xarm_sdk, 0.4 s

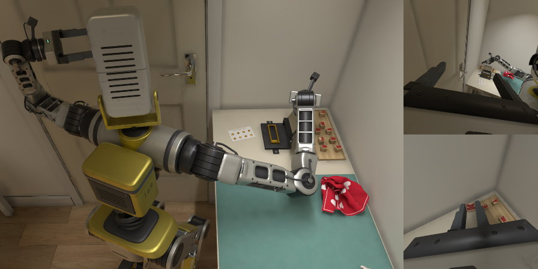R 596 -407 138, 81 5 -58, 10 -99 5, 21. L 215 267 445, 70 -71 -7, -71 -69 -12, 110. Base. Camera -474 -446 974, 63 29 -72, 40 -92 -2
right.set_servo_cartesian([595.9, -406.7, 137.9, 174.7, -54.2, 10.2])
right.set_gripper_position(161)
left.set_servo_cartesian([215.0, 267.2, 444.6, -121.1, -82.2, -104.3])
left.set_gripper_position(850)
base.move(0.0, 0.0, 0.0)

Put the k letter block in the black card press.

right.set_servo_cartesian([537.4, -333.3, 120.0, 175.3, -49.3, 22.8])
right.set_gripper_position(2)
left.set_servo_cartesian([215.0, 267.3, 444.5, -121.1, -82.2, -104.3])
base.move(-0.1, 0.0, 0.0)
